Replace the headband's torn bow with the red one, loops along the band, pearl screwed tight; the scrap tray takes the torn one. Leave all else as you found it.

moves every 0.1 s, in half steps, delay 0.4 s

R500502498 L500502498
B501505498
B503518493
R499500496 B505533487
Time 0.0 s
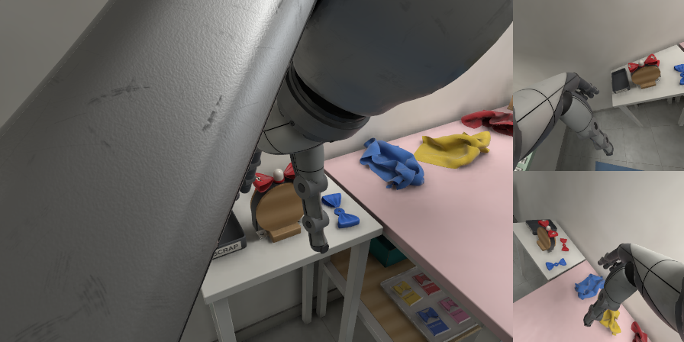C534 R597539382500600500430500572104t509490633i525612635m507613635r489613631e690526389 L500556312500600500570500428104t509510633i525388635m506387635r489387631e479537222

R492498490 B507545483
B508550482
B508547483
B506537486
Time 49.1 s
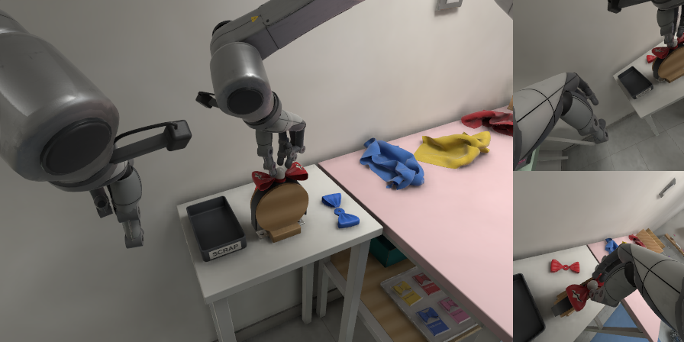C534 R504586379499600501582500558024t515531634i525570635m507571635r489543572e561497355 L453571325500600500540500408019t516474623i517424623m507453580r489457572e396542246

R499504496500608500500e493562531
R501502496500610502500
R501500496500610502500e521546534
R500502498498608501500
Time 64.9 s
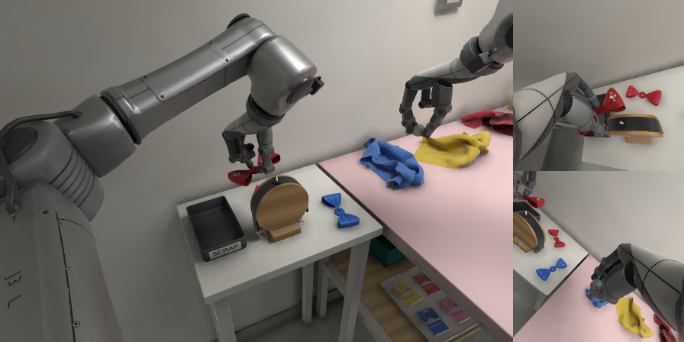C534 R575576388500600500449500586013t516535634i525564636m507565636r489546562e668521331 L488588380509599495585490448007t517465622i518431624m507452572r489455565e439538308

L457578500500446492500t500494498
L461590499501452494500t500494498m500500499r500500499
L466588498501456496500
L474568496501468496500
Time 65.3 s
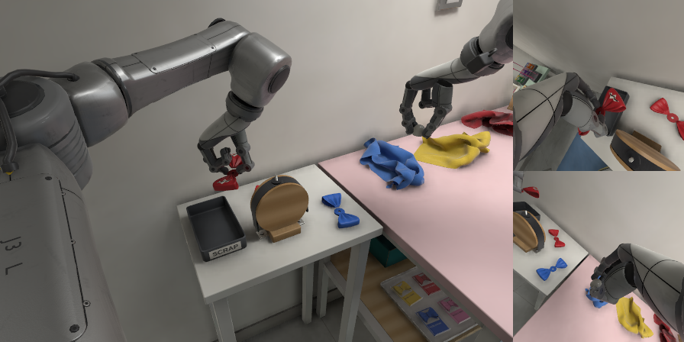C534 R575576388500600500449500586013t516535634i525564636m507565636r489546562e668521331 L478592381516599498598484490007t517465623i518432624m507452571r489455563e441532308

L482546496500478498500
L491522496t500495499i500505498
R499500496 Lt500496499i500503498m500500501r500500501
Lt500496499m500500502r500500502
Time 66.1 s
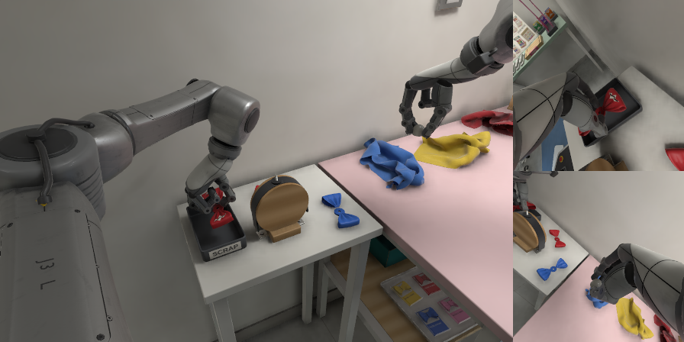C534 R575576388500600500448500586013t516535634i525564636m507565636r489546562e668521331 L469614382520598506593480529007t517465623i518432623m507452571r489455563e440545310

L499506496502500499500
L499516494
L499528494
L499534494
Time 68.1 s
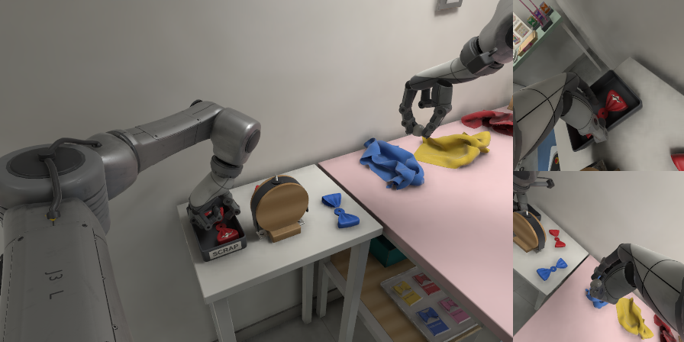C534 R575576388500600500448500586013t516535634i525564636m507565636r489546562e668521331 L469624381520598507593479529019t516473622i517424623m507453579r489457570e439550310

hold
L501492496
L500478498500502500500
L502460500500508500500
L503448505500516502500
L510446517499534504500
L516450528499554504500
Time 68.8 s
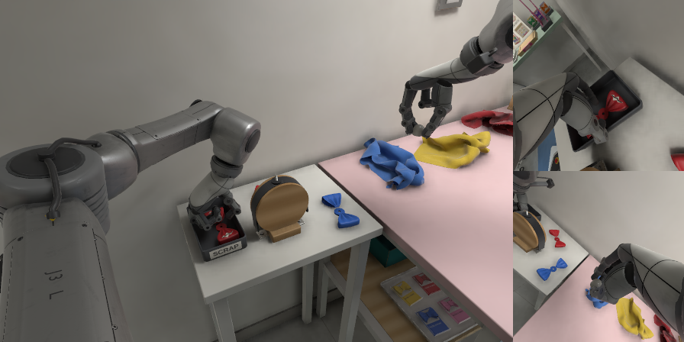C534 R575576388500600500448500586013t516535634i525564636m507565636r489546562e668521331 L469622381520598507593479529019t516474622i517425624m507453580r489457571e439549310

L520456536501566506500
L522458538503572507500
L526462539504576507500
L528468538504576507500
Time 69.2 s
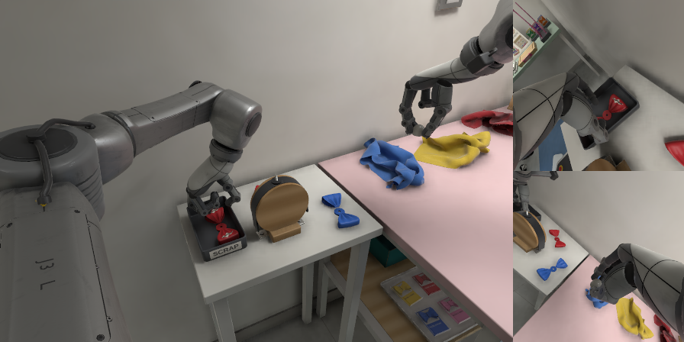C534 R575576388500600500448500586013t516535634i525564636m507565636r489546562e668521331 L471611385519598501598481506019t516474622i517425624m507453580r489457571e441542310

L539480536507576506500
L550494532507576506500
L556508532509576504500
L561516531510576502500
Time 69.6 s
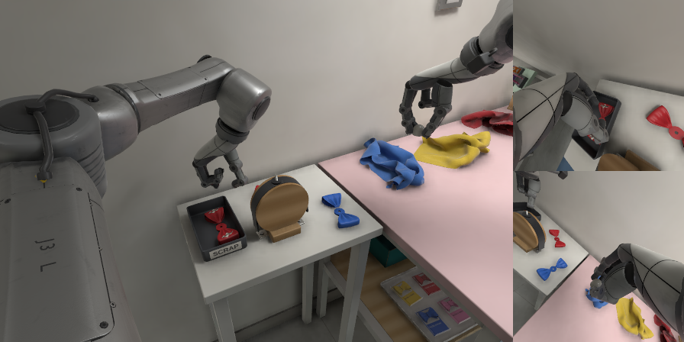C534 R575576388500600500448500586013t516535634i525564636m507565636r489546562e668521331 L476603394512599493588486455019t516474622i517425624m507453580r489457571e443535310

L563520529510576502500
L563520529510574502500
L561524527508570500500
L554532523509564498500
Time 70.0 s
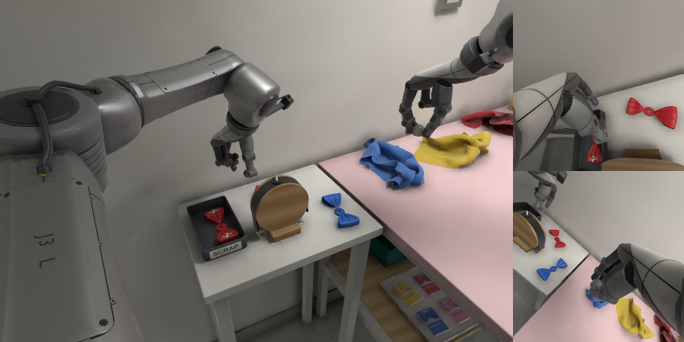C534 R575576388500600500448500586013t516535634i525564636m507565636r489546562e668521331 L487603401504600493552492415019t516474622i517425624m507453580r489457571e444537311

L538546515507548497500
L523558508505528497500
L510554500503512497500
L505542497
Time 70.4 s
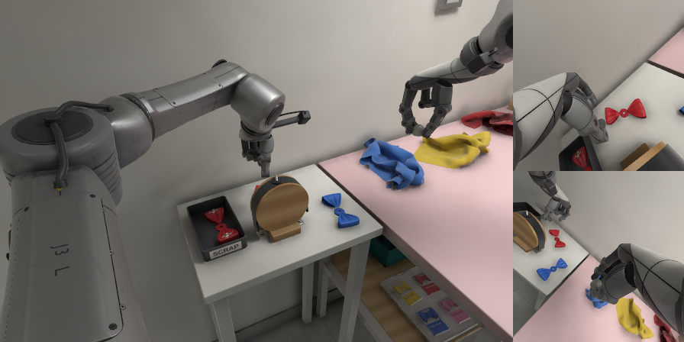C534 R575576388500600500448500586013t516535634i525564636m507565636r489546562e668521331 L498607407500600496509496401019t516474622i517425624m507453580r489457571e445545313

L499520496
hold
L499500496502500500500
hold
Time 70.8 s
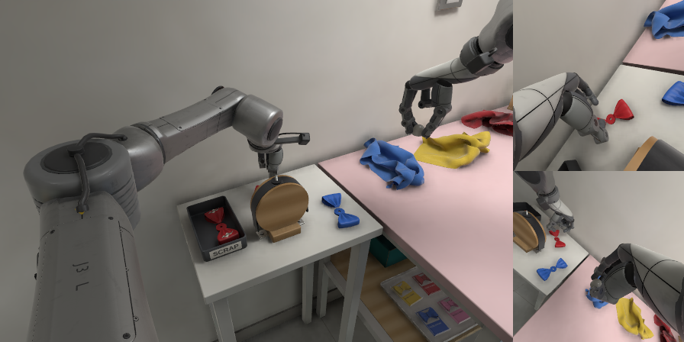C534 R575576388500600500448500586013t516535634i525564636m507565636r489546562e668521331 L502618410500600498490498400019t516474622i517425624m507453580r489457571e446553314

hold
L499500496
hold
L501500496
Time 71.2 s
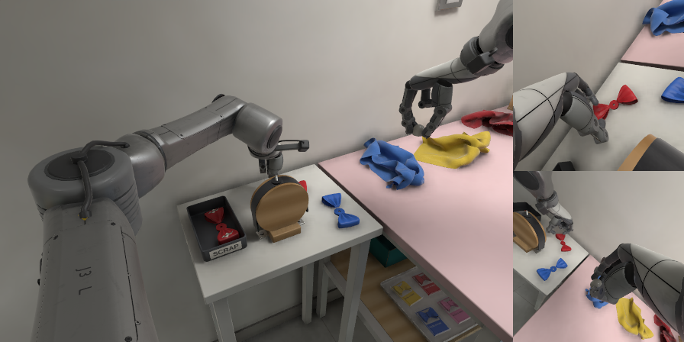C534 R575576388500600500448500586013t516535634i525564636m507565636r489546562e668521331 L502619409500600499490499400019t516474622i517425624m507453580r489457571e446554314

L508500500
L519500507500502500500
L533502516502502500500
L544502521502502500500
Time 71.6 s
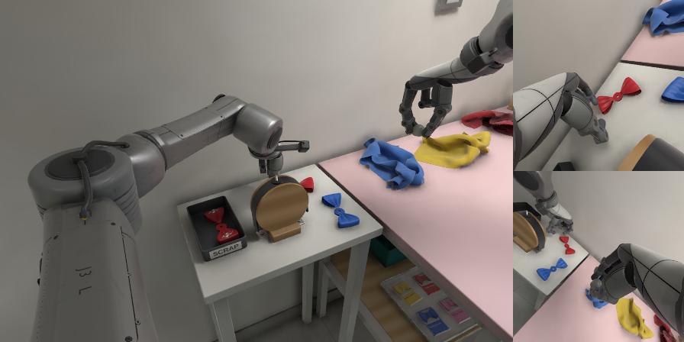C534 R575576388500600500448500586013t516535634i525564636m507565636r489546562e668521331 L502619410500600499490499400019t516474622i517425624m507453580r489457571e446554314

L539502518502502500500
L526500510
L512500503
L503498497502500499500
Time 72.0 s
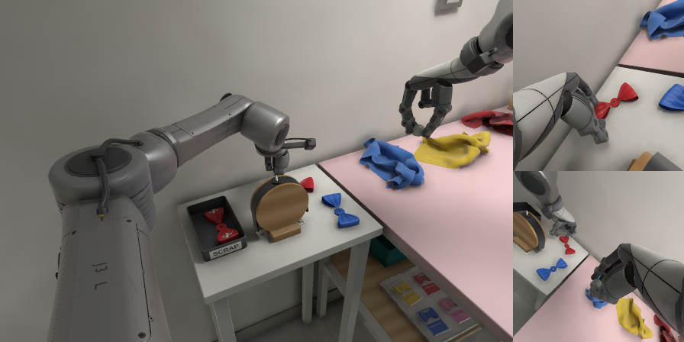C534 R575576388500600500448500586013t516535634i525564636m507565636r489546562e668521331 L510619414500600499489499401019t516474622i517425624m507453580r489457571e453555317

L499500496
L499500496
hold
hold
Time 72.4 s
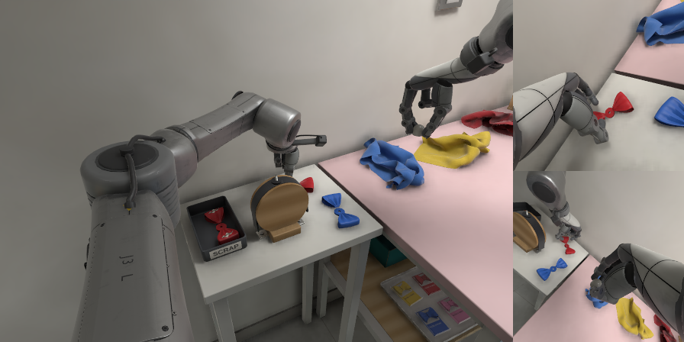C534 R575576388500600500448500586013t516535634i525564636m507565636r489546562e668521331 L512619415500600499488500401019t516474622i517425624m507453580r489457571e457555318

L503508497
L506516499501500502500
L510528500
L510536500
L508536500
